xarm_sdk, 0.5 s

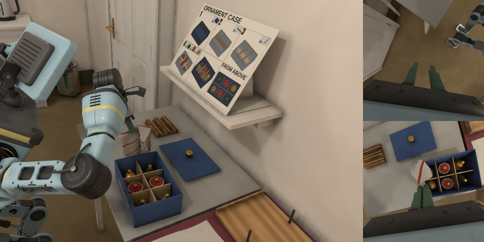R 524 -230 1013, 35 0 -94, -5 -100 -2, 4. L 373 371 929, 6 -5 -100, -94 -34 -4, 30. Base. Camera 251 -1065 1587, 42 74 -52, 89 -45 7
right.set_servo_cartesian([524.2, -230.2, 1012.9, -178.6, -20.5, -3.1])
right.set_gripper_position(27)
left.set_servo_cartesian([373.5, 370.7, 928.8, -177.8, -3.7, -70.5])
left.set_gripper_position(229)
base.move(0.0, 0.0, 0.0)

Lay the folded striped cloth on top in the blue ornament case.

right.set_servo_cartesian([522.9, -321.2, 964.4, -179.4, -17.3, -3.4])
right.set_gripper_position(0)
left.set_servo_cartesian([373.5, 370.8, 928.6, -177.9, -3.6, -70.6])
